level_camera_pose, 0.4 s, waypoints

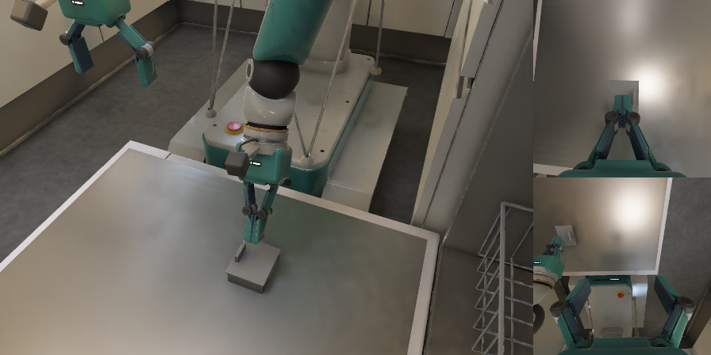R -213 286 520, 0 100 0, -92 0 39, 96. L -28 485 404, -13 86 -49, -92 8 39, 0. Camera 564, -1 68 73, 100 2 0
R447572380500600500408500539096 L493621351487586451408508539000

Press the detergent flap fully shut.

L497602359487586451408508539045
